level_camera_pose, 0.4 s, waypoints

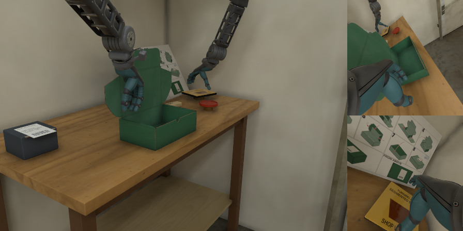R 138 356 1661, -1 100 2, -61 -3 79, 96, tips 15 -32 110, 21 127 110, 4 127 111, -13 128 107. L -132 272 955, -17 97 -19, -36 -24 -90, 45, tips 14 -16 124, 21 -76 125, 4 -77 126, -13 -77 121. Base. Camera 419, 0 30 96, 100 -1 0
R534589665499600502439497579096t500500500i500500500m500500500r500500500 L467568489483597481464476410045t500500500i500500500m500500500r500500500 B500500500

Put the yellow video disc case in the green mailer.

R535596665499600503439497579096t500499499i500501500 L467568489483597482464476410046i500499500r500501501
